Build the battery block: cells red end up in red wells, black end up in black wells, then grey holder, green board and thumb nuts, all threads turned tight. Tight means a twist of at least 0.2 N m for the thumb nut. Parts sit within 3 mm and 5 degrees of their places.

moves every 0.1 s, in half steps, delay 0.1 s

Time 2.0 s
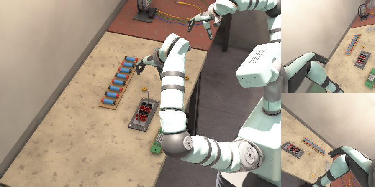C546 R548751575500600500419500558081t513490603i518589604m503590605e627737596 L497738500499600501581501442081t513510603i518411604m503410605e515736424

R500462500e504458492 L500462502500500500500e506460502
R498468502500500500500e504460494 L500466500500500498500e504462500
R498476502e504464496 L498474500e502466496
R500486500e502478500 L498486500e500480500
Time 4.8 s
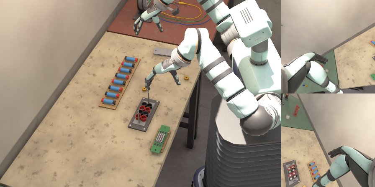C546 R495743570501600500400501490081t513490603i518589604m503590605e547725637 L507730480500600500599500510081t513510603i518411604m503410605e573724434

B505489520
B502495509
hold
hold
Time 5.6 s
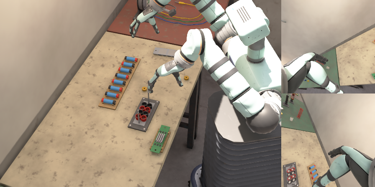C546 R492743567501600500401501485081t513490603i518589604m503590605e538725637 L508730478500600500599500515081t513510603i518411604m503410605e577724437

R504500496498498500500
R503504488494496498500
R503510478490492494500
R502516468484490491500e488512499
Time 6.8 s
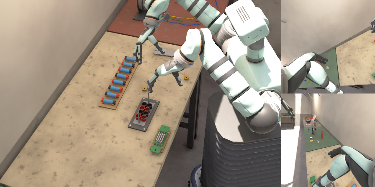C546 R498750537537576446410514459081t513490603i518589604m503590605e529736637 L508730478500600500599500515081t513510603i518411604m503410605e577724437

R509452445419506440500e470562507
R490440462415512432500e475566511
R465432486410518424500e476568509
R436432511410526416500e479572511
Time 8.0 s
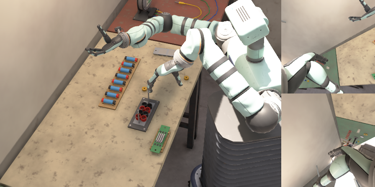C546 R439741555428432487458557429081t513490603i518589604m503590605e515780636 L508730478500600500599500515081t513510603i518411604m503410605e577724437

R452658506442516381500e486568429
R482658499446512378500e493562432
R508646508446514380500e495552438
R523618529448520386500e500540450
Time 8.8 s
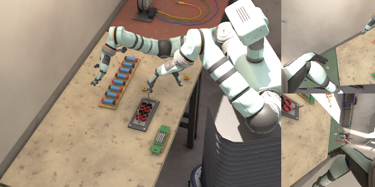C546 R436799569440580510497510401081t513490603i518589604m503590605e513802615 L508730478500600500599500515081t513510603i518411604m503410605e577724437

R527528571481530443500e498498494
R525522561486526451500e500498496
R523520551488520459500e498496496
R520516541490516466500e498496496
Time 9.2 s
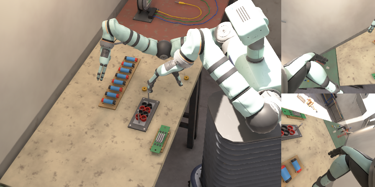C546 R443807583480598505479500402081t513490603i518589604m503590605e513803614 L508730478500600500599500515081t513510603i518411604m503410605e577724436

R518512531493512474500e498498496
R515510523495508480500e498498496
R511506515497506488500e498496498
R506500508500504494500e500496498
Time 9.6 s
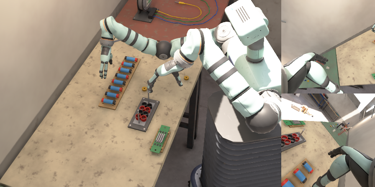C546 R446810589498600500471499404081t513490603i518589604m503590605e513803613 L508730478500600500599500515081t513510603i518411604m503410605e577724437

hold
hold
hold
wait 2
R506494502
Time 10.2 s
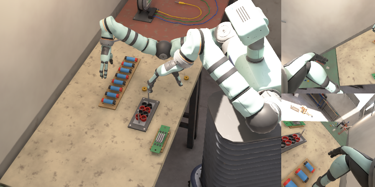C546 R446811590500600500470500405081t513490603i518589604m503590605e513803613 L508730478500600500599500515081t513510603i518411604m503410605e577724437

R506492502
hold
R504496500
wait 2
R504510500t500505501i500495501m500494500 L502502508500502500500t500495501i500505501m500506500
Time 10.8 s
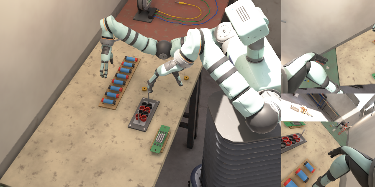C546 R447810590500600500470500405081t513490603i518589604m503590605e513803614 L508730478500600500599500515081t513510603i518411604m503410605e577724437

R504526500t500511501i500489501m500489500 L499510518500504500500t500489501i500511501m500511500
R502552502i500488501m500488500 L496520534500508500500t500489501i500512501m500512500
R502578502t500512500i500488500m500488500 L492530548500510500500t500488500i500512500m500512500
R502598502t500512500i500489500m500488500 L489538561500512500500t500489500i500511500m500512500
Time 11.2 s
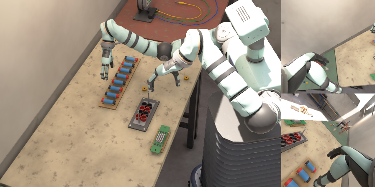C546 R447817590500600500470500405068t513499605i518579606m503580605e515807613 L508732482500600500599500512068t513501605i518421606m503420605e576724437

R502604502t500512500i500489500m500488500 L487542569500516500500t500488500i500511500m500512500
R504594502t500512500i500489500m500488500 L489546571500516500500t500487500i500511500m500512500
R504578500t500505500i500498500m500499500e515530489 L489546571502516500500t500497500i500501500m500501500
R504550500t499500500i500498500m500499500 L489544571502516500500t500491499i500505499m500502499
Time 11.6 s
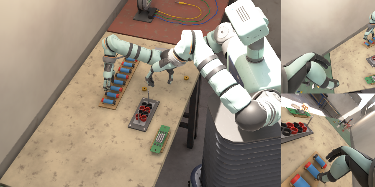C546 R447839590500600500470500405042t513512605i518566606m504566605e520817613 L504742496500600499600500501042t513488605i518434606m504434605e569725440

R504526498t500503500i500498500m500497500 L487544569500516500500t500499500i500504500m500504500
Rt500505499i500494499m500496499 L487546569500516502500t500497500m500505500
Rt500501500i500497500m500498500 L489546571502516502500t500499500i500501500m500501500
R502496502t500503500i500497500m500499500 L489546569502516500500t501489498i500506498m500502499
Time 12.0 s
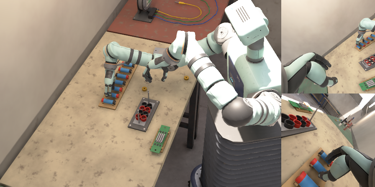C546 R447847590500600500470500405035t513515604i518562605m504563605e521820612 L501753512500600499599500489033t513483604i518439605m504438605e560727446

Rt501509499i500494499m500497500 L487546569500516500500t500498500i500502500m500501500
Rt500503500i500499500m500499500 L487544569500516500500t500494499i500505500m500503500
Rt500499500i500502500 L489546571502516500500t499504501i500497501m500500501
L489544569502516502500
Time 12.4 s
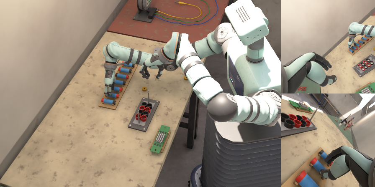C546 R447847590500600500470500405025t513521604i518557605m504561605e521820612 L498764527500600499597500477025t513478604i518442605m504440605e550730454

Ri500503500 L487544569500516502500
L487546569500516500500
L489546569502516500500t500501500
L489544569502516502500
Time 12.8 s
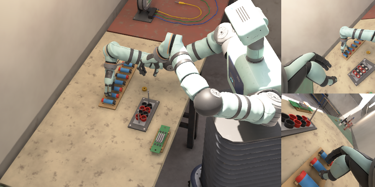C546 R447847590500600500470500405031t513518604i518561605m504561605e521820612 L495774543500600499594499465029t512481605i518440605m504439606e541735464

R504496498 L487544569500516502500
L487546567500514500500
L487546567502514500500
L487546567502516502500
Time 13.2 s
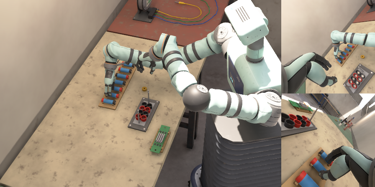C546 R447847590500600500470500405031t513517604i518562605m504562605e521820612 L492785558501600499589499455030t512481605i518440605m504439606e534742476

L489544567502516502500
L489538561500514502500
L490532551500512502500
L496522534502508502500
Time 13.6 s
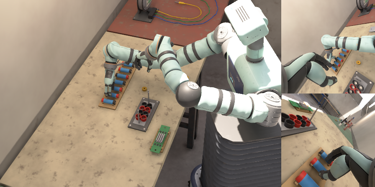C546 R447847590500600500470500405031t513517604i518562605m504562605e522820612 L489795573500600499583499445030t512482605i518440605m504439606e530751489

L499512518502506502500
L500504506
L500498500500500500500
hold
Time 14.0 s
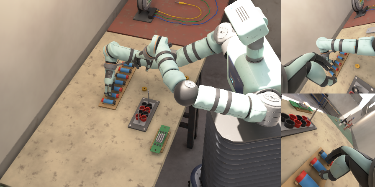C546 R447847590500600500470500405031t513517604i518562605m504562605e521821612 L488799579500600500580500441030t512482605i518440605m504439606e529755493

hold
L504498498
hold
hold
R504494496
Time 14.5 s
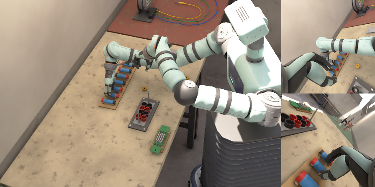C546 R447847590500600500470500405031t513517604i518562605m504562605e521820612 L488799579500600500581500441030t512482605i518440605m504439606e529755494

hold
hold
hold
R504502498
R504510498500502500500
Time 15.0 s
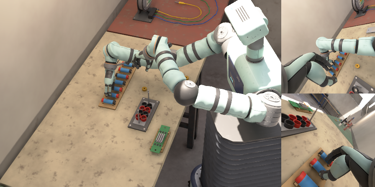C546 R447847590500600500470500405031t513517604i518562605m504562605e521820611 L488799579500600500581500441030t512482605i518440605m504439606e529755494

R506516498500504500500
R506520498
R504516498
R504508498
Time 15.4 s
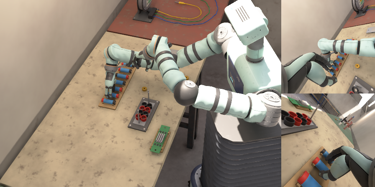C546 R447851590500600500468500405031t513517604i518562605m504562605e523822611 L488799579500600500581500441030t512482605i518440605m504439606e529755494

R504502498
hold
hold
hold
Re499492522
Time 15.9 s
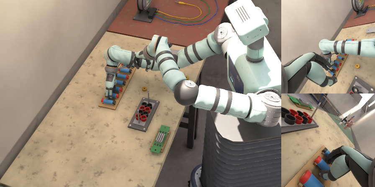C546 R447852590500600500468500405031t513517604i518562605m504561605e523823611 L488799579500600500581500441030t512482605i518440605m504439606e529755494

Rm500502501e498486548
Re497480556
Rm500504501e497474554
Re494468550
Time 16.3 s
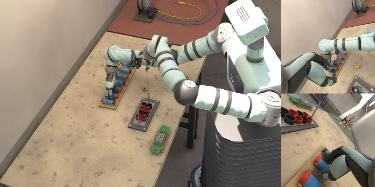C546 R447852590500600500468500405031t513517604i518562605m504560605e523821620 L488799579500600500581500441030t512482605i518440605m504439606e529755494

Re494464544
R502498496e492460538
Re490456535
Rm500504501e489454529
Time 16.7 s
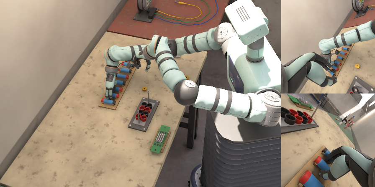C546 R447853590500600500468500405031t513517604i518562605m504560605e522813631 L488799579500600500581500441030t512482605i518440605m504439606e529755494

R504498498m500505501e491458520
Re494476508
R502498498
hold
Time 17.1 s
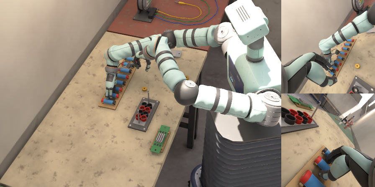C546 R448853590500600500468500405031t513517604i518562605m503561605e521805636 L488799579500600500581500441030t512482605i518440605m504439606e529755494

hold
Rt500502500i500498500m500499500
Rt500505500i500495500m500495500
hold
Rt500504500i500495500m500495500
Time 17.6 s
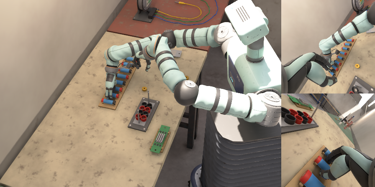C546 R447853590500600500468500405026t513520604i518559605m504559605e521805636 L488799579500600500581500441030t512482605i518440605m504439606e529755494

Rt500504500i500495500m500495500
Rt500499500i500495500m500495500
Ri500495500m500495500
Ri500497500m500494500
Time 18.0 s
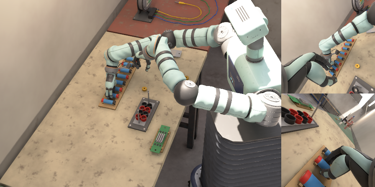C546 R447853590500600500468500405020t513521605i518554605m504553606e521805636 L488799579500600500581500441030t512482605i518440605m504439606e529755494

Ri500501500m500497500
Rt501509499i500496499m500498499
Rt501516496i500491497m500497497
Rt502521494i499488496m500495497
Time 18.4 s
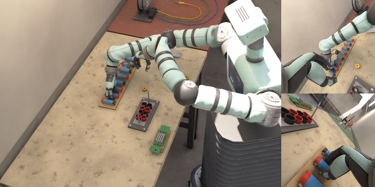C546 R447853590500600500468500405018t513521605i518552605m504552606e521805636 L488799579500600500581500441030t512482605i518440605m504439606e529755494

R504494498m500494497
R504488498i499487495m500492497
R506478498498502498500 L504498500
R514462499490508492500 L506500504
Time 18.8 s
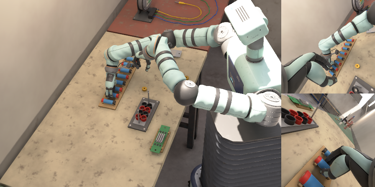C546 R448852590500600500468500405016t513523604i517551605m503551605e521805636 L488799579500600500581500441030t512482605i518440605m504439606e529755494

R526448501477516483500 L508504508
R544438502462526470500 L509506512
R560434505450536460500 L509506512
R568436505440542455500 L508506510
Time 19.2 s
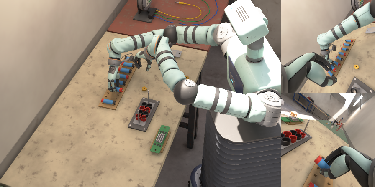C546 R455840589515596478453487413015t513523604i518551605m503551605e524804643 L489801581500600500581500441030t512482605i518440605m504439606e529756495

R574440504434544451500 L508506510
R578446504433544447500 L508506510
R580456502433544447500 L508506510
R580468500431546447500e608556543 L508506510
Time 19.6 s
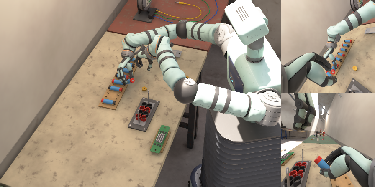C546 R471828589529565430421476444015t513523604i518551605m503551605e541808659 L490803584500600500581500441030t512482605i518440605m504439606e529756498

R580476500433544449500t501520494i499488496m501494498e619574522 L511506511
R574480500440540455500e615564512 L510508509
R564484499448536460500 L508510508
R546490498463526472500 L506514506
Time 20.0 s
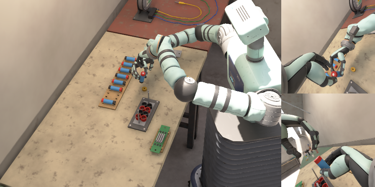C546 R487821588516517403402490482016t512523604i517551605m504551606e566820666 L491805587500600499581500441030t512482605i518440605m504439606e529757500

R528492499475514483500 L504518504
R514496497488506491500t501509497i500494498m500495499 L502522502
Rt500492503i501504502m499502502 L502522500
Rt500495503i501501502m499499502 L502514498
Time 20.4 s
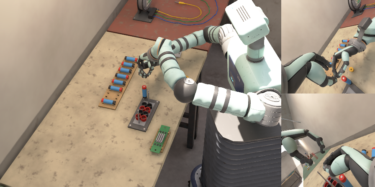C546 R491820588507500400400500493000t512536601i517544603m504544603e576824667 L492810588500600500581500441030t512482605i518440605m504439606e529760501

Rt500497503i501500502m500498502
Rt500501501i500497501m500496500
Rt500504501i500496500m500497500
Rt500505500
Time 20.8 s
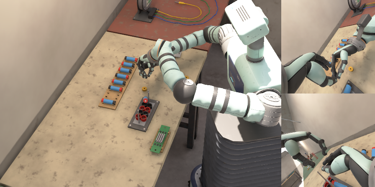C546 R491820588507500400400500493000t512532604i518544606m504543605e577824667 L492811588500600500581500441030t512482605i518440605m504439606e528761501

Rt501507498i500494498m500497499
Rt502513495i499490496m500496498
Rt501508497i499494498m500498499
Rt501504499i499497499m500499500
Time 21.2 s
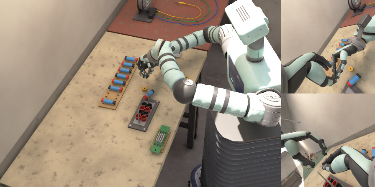C546 R491820588507500400400500493000t512536604i518542605m503541605e577824667 L492811588500600500581500441030t512482605i518440605m504439606e528761501

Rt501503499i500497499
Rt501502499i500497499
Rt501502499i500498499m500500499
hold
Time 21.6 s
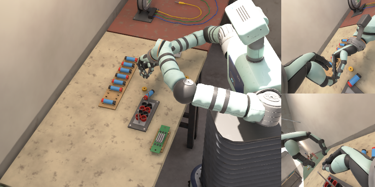C546 R491820588507500400400500493000t512534604i518542605m503541605e577824667 L492811588500600500581500441030t512482605i518440605m504439606e528761501

Rt501503499
Rt501505499i500499500m500499500
Rt501504499m501500500 L502496496
Rt501498499i501506501m500505501 L502490490
R502496498502500502500t500488500i501515502m500514501 L499484478
R502496502510496504500t500483500i501516500m500517501 L494474454
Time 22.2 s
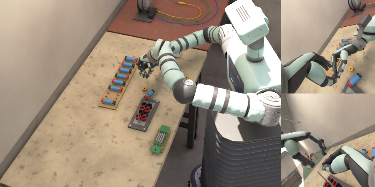C546 R491820588507500400400500493000t512534604i518542606m504542605e577824667 L492811587500600500581500441030t512482605i518440605m504439606e528761501

R500496504520492509500t500485500i500518500m500514499 L491468434
R498498510539484518500i500514499m500510500 L490466422
R497498514555476527500i499507499m500505500 L490470424
R497498518570472533500 L493480442
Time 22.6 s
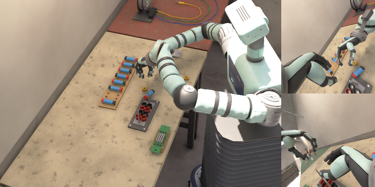C546 R491821590513517402401495486029t512518604i518560606m503559605e573817670 L489805575500600500581500441030t512482605i518440605m504439606e528758488

R497500520578468536500m500501500 L498488464
R499500522582468538500 L501492484
R499502520582468538500
R501502516580466538500
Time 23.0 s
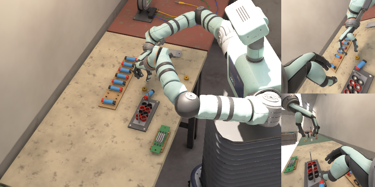C546 R490823595521571432411485457032t512517604i518562606m503562605e563797675 L488803566500600500581500441030t512482605i518440605m504439606e528757480

R503504514574462536500
R504510506560452535500
R506516498542440532500
R508520490523426525500
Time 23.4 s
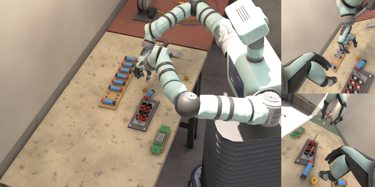C546 R490827600509598484432494427033t512516604i518562606m503562605e555786674 L488802566500600500581500441030t512482605i518440605m504439606e528757481

R511524481509416518500
R511526477503408512500
R511526475501406512500
R511526473499406512500
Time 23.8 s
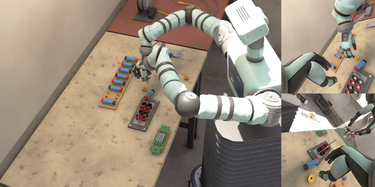C546 R491832597498600496488496401033t512516604i518562606m503562605e548795668 L488802566500600499581500441030t512482605i518440605m504439606e528757481

R511526475499406512500
R511528477500410510500
R511530479500418510500
R509534484500434508500
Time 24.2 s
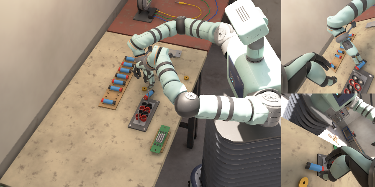C546 R493839592493599492556497417033t512516604i518562606m503562605e537802658 L488802566500600500581500441030t512482605i518440605m504439606e528757481

R506532490500454506500
R504524496500478504500
R504516498502492502500
R504506498
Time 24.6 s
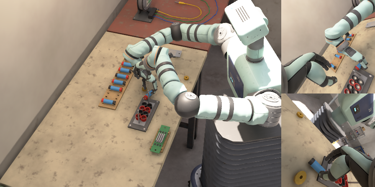C546 R493846590493599488582499443033t512516604i518562606m503562605e532806651 L488802566500600500581500441030t512482605i518440605m504439606e528757481

hold
hold
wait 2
L504494498
L506494496
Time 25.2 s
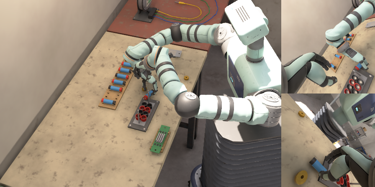C546 R494848590492599489582500443033t512516604i518562606m503562605e532806651 L488802566500600500581500441030t512482605i518440605m504439606e528757481

hold
L504496498
hold
hold
R502504500
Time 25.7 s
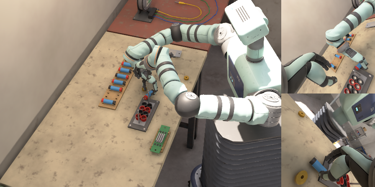C546 R494848590492599489582500443033t512516604i518562606m503562605e532806651 L488802566500600500581500441030t512482605i518440605m504439606e529756480

R502510500
R504516498498498500500
R504520498
R502518500
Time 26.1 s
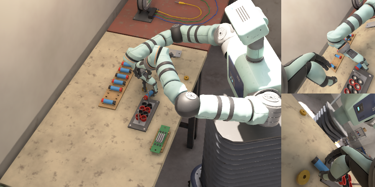C546 R494851590493599488583499444033t512516604i518562606m503562605e532808650 L488802566500600500581500441030t512482605i518440605m504439606e529756480

R502510500
R502502498
hold
hold
Rt501502501i500496500m500497500
